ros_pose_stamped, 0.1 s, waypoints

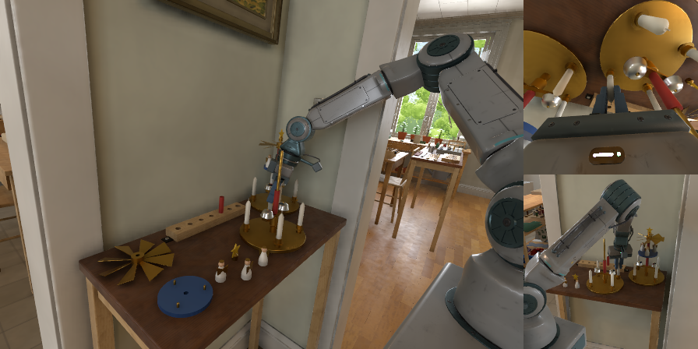R 614 -48 87, 21 17 -96, -64 77 0, 11. Base. Camera 103 500 369, 69 -67 -27, -67 -73 9
pose: {position: {x: 0.6144, y: -0.0479, z: 0.0865}, orientation: {x: -0.336, y: 0.931, z: 0.046, w: 0.132}}
gripper: {position: 0.0114}
base: {forward: 0.0000, left: 0.0000, turn_left: 0.000}

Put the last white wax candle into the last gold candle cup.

pose: {position: {x: 0.6138, y: -0.0486, z: 0.0863}, orientation: {x: -0.333, y: 0.932, z: 0.046, w: 0.133}}
gripper: {position: 0.0234}
base: {forward: 0.0001, left: 0.0000, turn_left: 0.000}
